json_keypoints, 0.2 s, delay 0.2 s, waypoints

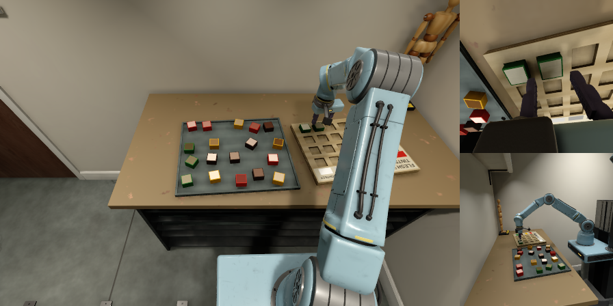R 653 -167 67, 1 -1 -100, 12 -99 1, 46. Base. Camera 16 183 661, 63 -1 -78, -2 -100 0
{"arm": {"points": [652.2, -165.8, 187.2, 649.4, -134.4, 66.8, 657.3, -200.0, 67.7]}, "base": [0.0, 0.0, 0.000]}

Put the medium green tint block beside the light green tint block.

{"arm": {"points": [614.2, -82.6, 204.1, 611.0, -52.1, 83.5, 619.0, -117.7, 84.8]}, "base": [0.0, -0.5, 0.000]}
